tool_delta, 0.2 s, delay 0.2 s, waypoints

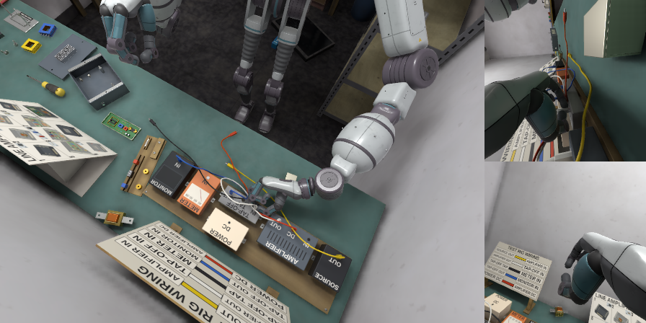R -211 417 365, 4 73 -68, -36 -63 -69, 5, tips 24 40 133, 26 77 135, 9 54 93. L 61 794 109, -60 48 -64, 76 9 -65, 0, tips 20 -45 133, 30 -69 136, 9 -56 79. Base. Camera 1650, 2 94 33, 100 -3 0

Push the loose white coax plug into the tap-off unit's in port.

R501502501500499500501t500499500i500501500m500500499 L508502502500500501500t507485492i500516490m500500501 B500500500
